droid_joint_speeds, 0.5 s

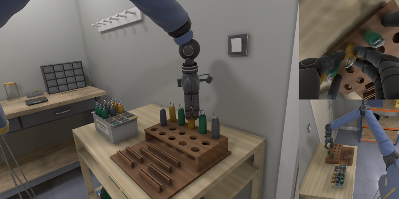R joints -37 120 13 94 -55 23 -100, 701 -695 138, 7 5 -100, -81 -58 -8, 15, tips 0 -19 176, 15 18 178, -15 19 178. Torso joints 709. Base. Camera 67 -1084 432, 68 67 -28, 68 -73 -10

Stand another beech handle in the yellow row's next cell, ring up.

[0.12, 0.03, -0.03, 0.01, -0.08, 0.06, -0.02, 1.00, 0.000, 0.000, 0.000, 0.000, 0.000, 0.000, 0.000, 0.000, 0.000, 0.001, 0.000, 0.000, 0.000]
